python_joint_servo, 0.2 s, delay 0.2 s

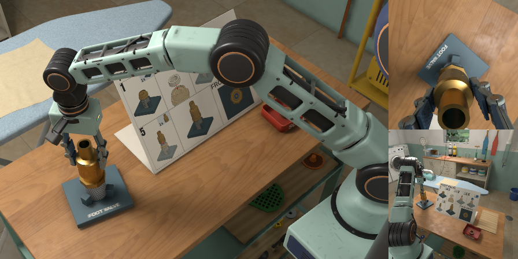R joints -34 51 8 62 -7 68 -93, 533 391 166, 0 -1 -100, 72 70 0, 58. Torso joints 372. Base. Camera -191 638 1097, 52 -41 -75, -61 -79 1
arm.servo_j([-0.597, 0.891, 0.132, 1.076, -0.118, 1.184, -1.620])
arm.gripper.move(0.058)
torso.move(0.372)
base.move(0.000, 0.000, 0.000)

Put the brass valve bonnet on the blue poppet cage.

arm.servo_j([-0.596, 0.902, 0.132, 1.086, -0.120, 1.163, -1.618])
arm.gripper.move(0.048)
